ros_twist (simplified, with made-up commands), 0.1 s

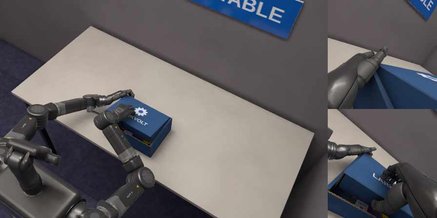R 557 54 963, 22 0 -98, 97 4 22, 58, tips 17 12 124, 21 85 125, 4 85 125, -12 86 122, -27 87 109. L 693 111 882, 15 -93 -34, -96 -6 -27, 0, tips 65 -96 80, 23 -80 105, 4 -84 111, -13 -78 106, -32 -68 91. Base. Camera -141 -565 2297, 52 29 -81, 54 -84 4

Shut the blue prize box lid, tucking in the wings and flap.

right_twist: {linear: {x: -0.013, y: 0.000, z: -0.024}, angular: {x: 0.02, y: -0.10, z: 0.00}}
right_gripper: {position: 0.043}
right_thumb: {thumb_x: -0.010, thumb_y: 0.000, thumb_z: -0.001}
right_index: {index_x: 0.000, index_y: 0.000, index_z: 0.000}
right_middle: {middle_x: 0.000, middle_y: 0.000, middle_z: 0.000}
right_ring: {ring_x: 0.000, ring_y: 0.000, ring_z: 0.000}
right_little: {little_x: 0.000, little_y: 0.000, little_z: 0.000}
left_twist: {linear: {x: 0.000, y: 0.000, z: 0.000}, angular: {x: 0.00, y: 0.00, z: 0.00}}
left_gripper: {position: 0.000}
left_thumb: {thumb_x: 0.000, thumb_y: 0.000, thumb_z: 0.000}
left_index: {index_x: 0.000, index_y: 0.000, index_z: 0.000}
left_middle: {middle_x: 0.000, middle_y: 0.000, middle_z: 0.000}
left_ring: {ring_x: 0.000, ring_y: 0.000, ring_z: 0.000}
left_little: {little_x: 0.000, little_y: 0.000, little_z: 0.000}
cmd_vel: {linear: {x: 0.000, y: 0.000}, angular: {z: 0.00}}
